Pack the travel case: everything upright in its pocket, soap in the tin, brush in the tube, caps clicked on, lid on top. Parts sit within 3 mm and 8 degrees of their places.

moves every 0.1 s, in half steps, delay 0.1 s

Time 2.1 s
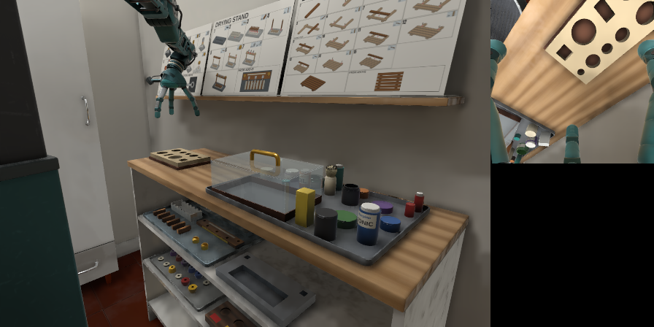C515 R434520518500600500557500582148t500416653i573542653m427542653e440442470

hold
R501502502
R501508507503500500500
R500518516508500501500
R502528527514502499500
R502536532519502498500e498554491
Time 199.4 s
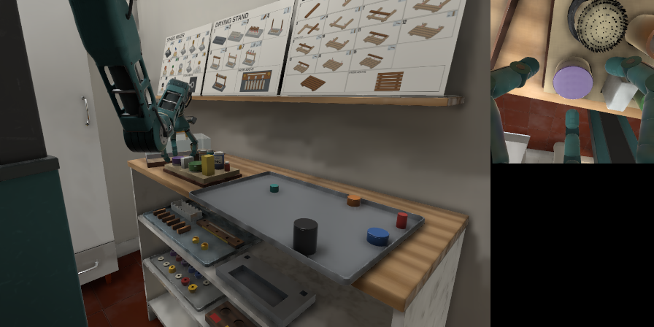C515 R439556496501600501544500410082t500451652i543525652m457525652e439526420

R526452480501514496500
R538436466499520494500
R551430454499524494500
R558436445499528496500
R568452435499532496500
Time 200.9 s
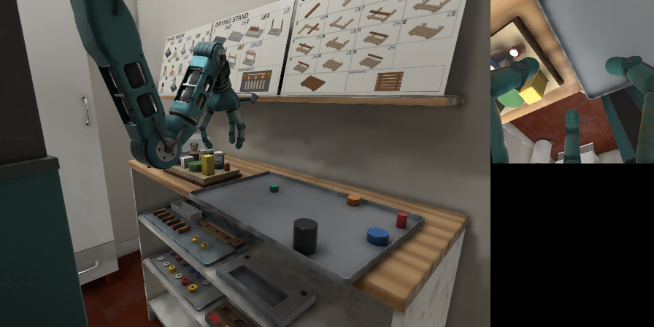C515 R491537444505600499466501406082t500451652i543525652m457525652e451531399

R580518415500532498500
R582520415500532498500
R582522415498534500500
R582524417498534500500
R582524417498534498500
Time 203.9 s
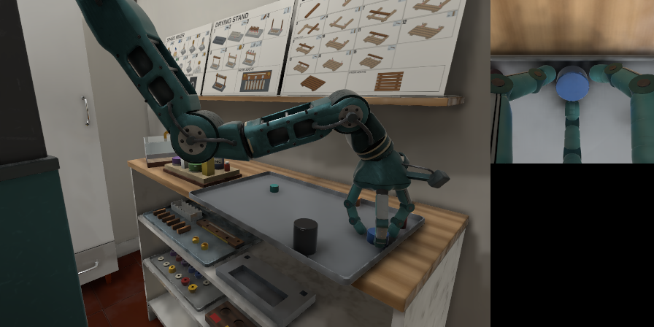C515 R563567367504600494401503483039t500473652i524514652m476514652e479521378

Rt500512495i484491493m515491493
Rt500522489i472484483m527484483
Rt500529485i465480476m535480476
R498498502
R492484511500496500500i467481477m533481477
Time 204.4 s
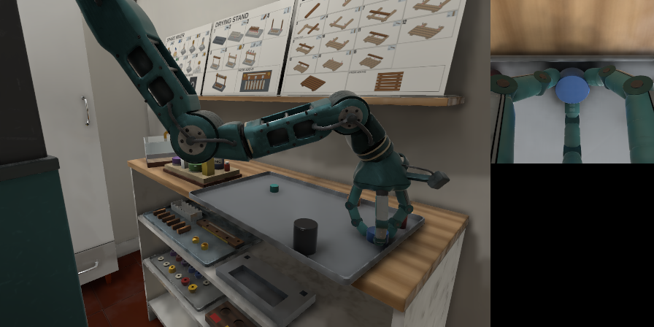C515 R563567367504600494401503484031t500476651i520512651m479512651e479521378

R482470523500492500500
R470450541500486502500
R460438556502480502500
R451434569502476502500
R442440577502474502500
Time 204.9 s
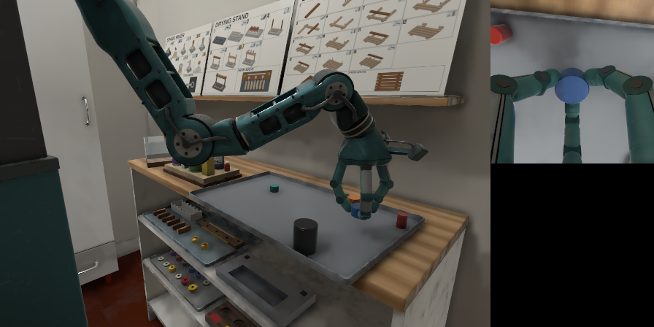C515 R554554379505600495405503470031t500476651i520512651m479512651e475523381

R439450583499472504500
R436462586499470504500
R435472590501470504500
R433478592501470504500
R433482592501468504500
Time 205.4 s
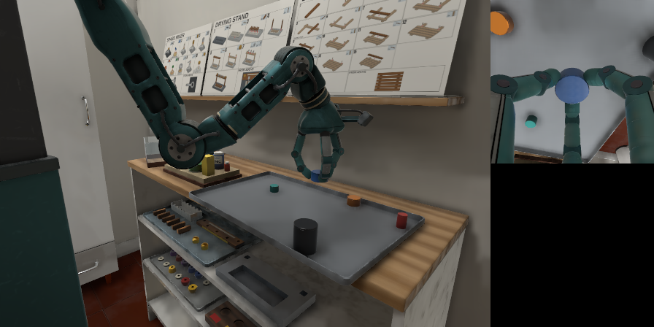C515 R538545401504600496415501447031t500476651i520512651m479512651e468526388

R433486592502468502500
R433490594502468502500
R433492594502468502500
R433492592502468502500
R433494592502470502500
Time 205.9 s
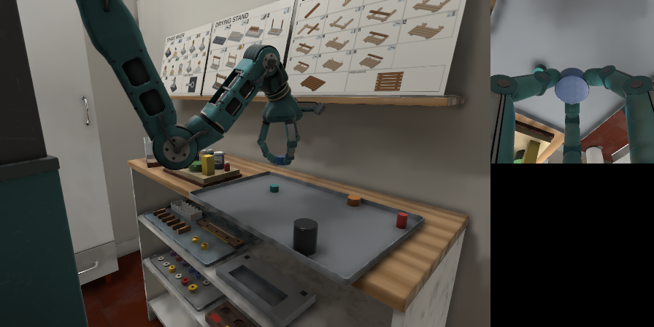C515 R521542425504600497434501425031t500476651i520512651m479512651e461528395

R433494594502470502500
R433494592502468502500
R433496592502468502500
R435496592502468502500
R433498592502470502500
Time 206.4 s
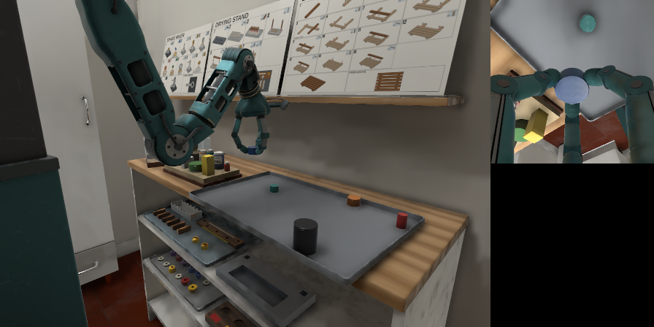C515 R503541449503600498458500409031t500476651i520512651m479512651e457528403

R431500589502470502500
R429502589502468502500
R430504587502468500500
R430508583502470500500
R434512574502472500500
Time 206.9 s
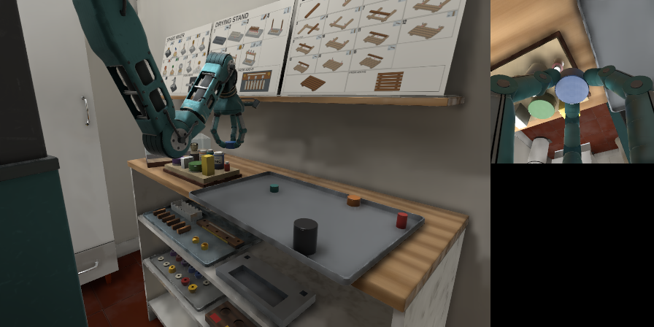C515 R485541472503600499484500401031t500476651i520512651m479512651e453527412

R448512554502478502500
R463510536502486502500
R481506517502494500500
hold
R500500500502500500500
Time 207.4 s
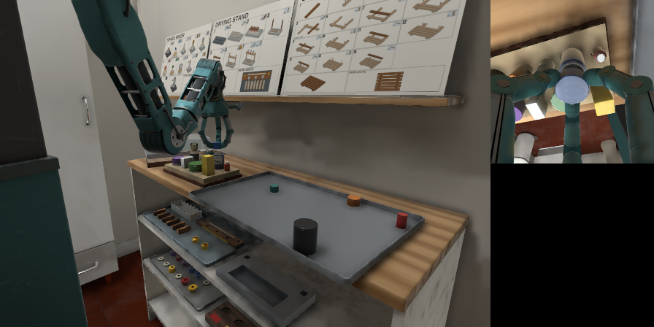C515 R476544480503600500496501400031t500476651i520512651m479512651e450526416

hold
R502500500502500500500
R504502499504500499500
R504506499509500497500
R502516498
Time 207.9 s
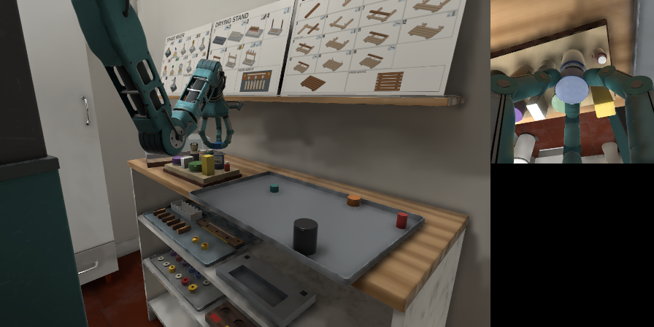C515 R477544480503600504496504400031t500476651i520512651m479512651e450527414

R502524498
R500522500
R500516502
R500514502t500528485i467482478m532480478
R500514500i467482478m532480478
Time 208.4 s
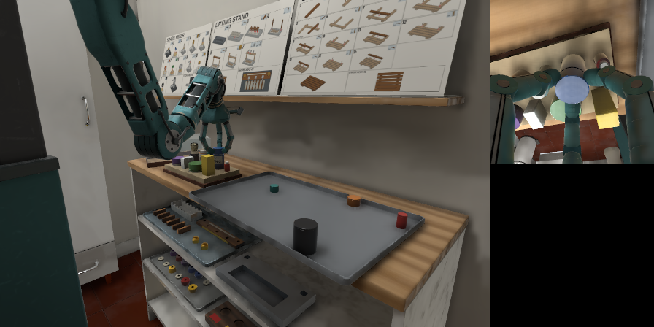C515 R477549480504600505496505400031t500476651i520512651m479512651e449528411

R500514500i467482478m533480478
R500518500i467482478m533480478
R500518500i467482478m533480478
Ri468482478m533480478
R500508500i468482478m532480478
R500500500m532480478
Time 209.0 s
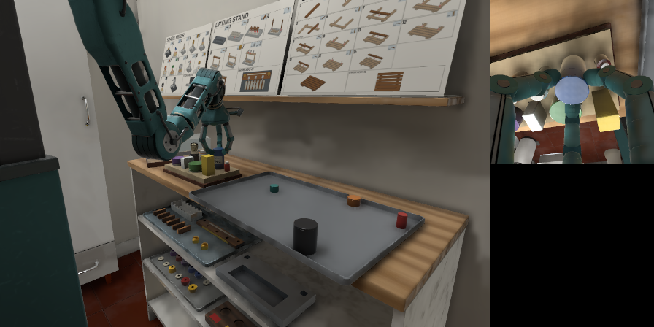C515 R477549480504600506496506400031t500476651i520512650m479512651e448528411

R500496500i468482478m532480477
R500492500i468482478m532480477
Ri468482478m532479477
Ri468482478m532479477
Ri468483478m532479477
